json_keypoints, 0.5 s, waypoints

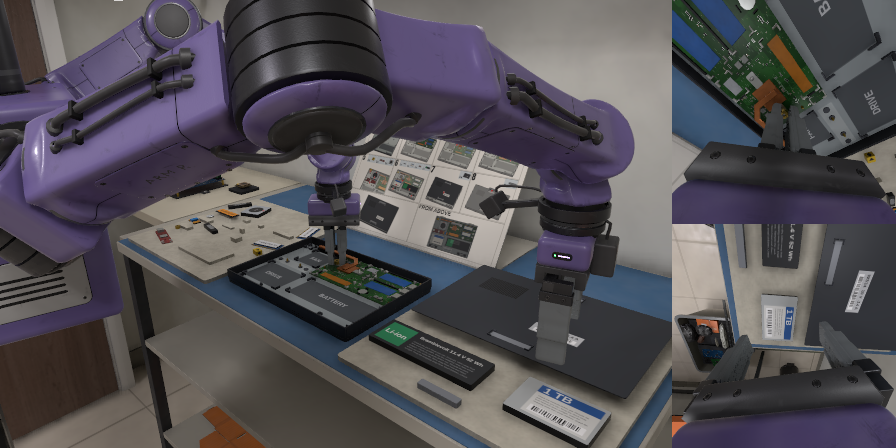R 555 -407 117, 0 0 -100, 87 50 0, 94. L 530 80 32, 0 1 -100, -83 56 0, 11. Base. Camera 94 -742 445, 44 83 -35, 87 -48 -4
{"right": {"points": [554.6, -406.5, 236.9, 505.2, -435.4, 117.0, 604.0, -378.4, 116.7]}, "left": {"points": [529.4, 79.4, 151.9, 517.3, 88.8, 31.9, 542.6, 71.6, 31.9]}, "base": [0.0, 0.0, 0.000]}

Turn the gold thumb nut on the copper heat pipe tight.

{"right": {"points": [555.0, -405.5, 236.8, 506.3, -434.4, 116.6, 604.8, -377.0, 117.0]}, "left": {"points": [529.8, 81.8, 150.8, 533.9, 90.9, 30.8, 527.7, 71.4, 30.8]}, "base": [0.2, 0.1, 0.000]}
